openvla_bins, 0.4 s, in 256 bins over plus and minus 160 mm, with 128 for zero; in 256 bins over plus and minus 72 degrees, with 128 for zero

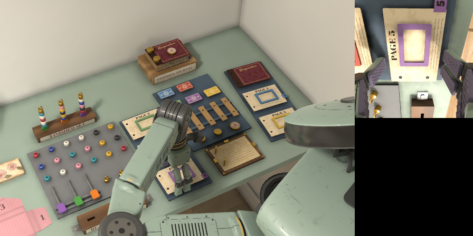R -11 159 1615, -2 67 74, 48 65 -58, 91. Base. Camera 1328, 2 -67 -74

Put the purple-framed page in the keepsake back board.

128 128 128 128 128 128 161 128 128 128
